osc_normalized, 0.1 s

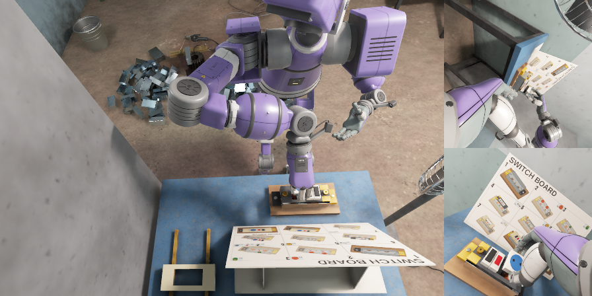R 454 -38 969, 0 0 -100, 100 1 0, 37, tips 14 20 124, 25 72 126, 6 72 125, -10 42 56. L 214 158 952, 34 -63 70, -69 34 64, 96, tips 15 12 123, 21 -106 124, 4 -106 125, -13 -107 122. Base. Camera 758 -184 1732, -51 -10 -86, -1 99 -12

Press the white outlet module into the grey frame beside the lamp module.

[0.005, -0.004, -0.044, 0.001, 0.000, -0.015, 0.53, 0.011, 0.004, -0.002, 0.000, 0.000, 0.000, 0.000, 0.000, 0.000, 0.000, 0.006, 0.001, 0.000, 0.000, 0.000, 0.000, 0.000, 0.000, -1.00, 0.000, 0.000, 0.000, 0.000, 0.000, 0.000, 0.000, 0.000, 0.000, 0.000, 0.000, 0.000, 0.000, 0.000, 0.000]
